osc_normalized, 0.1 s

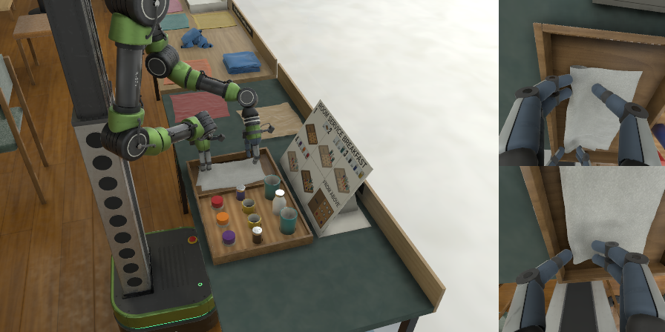R 226 -24 45, 0 -2 -100, 5 -100 1, 28, tips 0 -23 145, 12 22 146, -12 22 146. L 418 -26 46, 0 2 -100, 5 -100 -2, 28, tips 0 23 145, 12 -22 146, -12 -22 147. Base. Camera 105 -1379 1135, 17 76 -63, 98 -22 -1

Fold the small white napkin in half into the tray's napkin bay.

[0.001, 0.022, 0.031, 0.000, 0.000, 0.000, 0.52, 0.000, -0.009, -0.004, 0.000, 0.000, 0.000, 0.000, 0.000, 0.000, 0.000, 0.017, 0.029, 0.000, 0.000, 0.000, 0.52, 0.000, 0.006, 0.000, 0.000, -0.008, 0.000, 0.000, -0.006, 0.000, 0.000, 0.000, 0.000]
